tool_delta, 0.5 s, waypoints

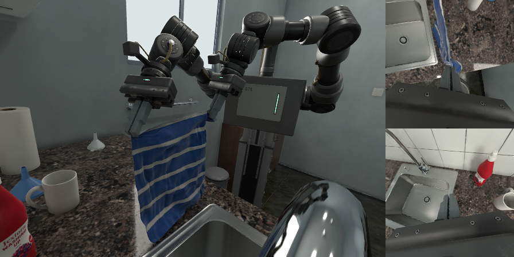R -112 115 347, -20 74 -65, -96 1 29, 2. L 66 114 533, -35 92 -16, -41 0 91, 2. Camera 396, 2 29 96, 100 -7 0

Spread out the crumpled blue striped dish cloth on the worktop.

R480552524503498497498 L523534544494510512498
